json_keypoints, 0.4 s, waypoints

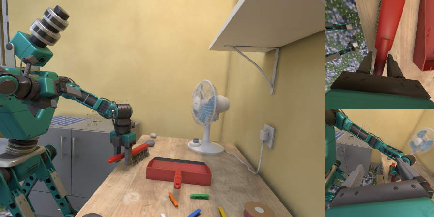R 327 -143 295, 16 95 -27, 91 -4 41, 94. L 503 -29 40, 1 4 -100, 94 -33 0, 42. Camera 734 -736 371, -11 98 -14, 99 12 6
{"right": {"points": [307.7, -257.1, 326.9, 274.6, -140.9, 271.6, 378.7, -145.2, 318.0]}, "left": {"points": [501.1, -33.8, 160.0, 532.0, -39.5, 40.1, 473.5, -19.1, 40.1]}}

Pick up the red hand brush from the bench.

{"right": {"points": [307.8, -257.2, 326.9, 274.7, -141.0, 271.6, 378.7, -145.2, 318.0]}, "left": {"points": [487.4, -75.3, 148.0, 534.9, -32.6, 41.7, 476.3, -12.2, 41.8]}}
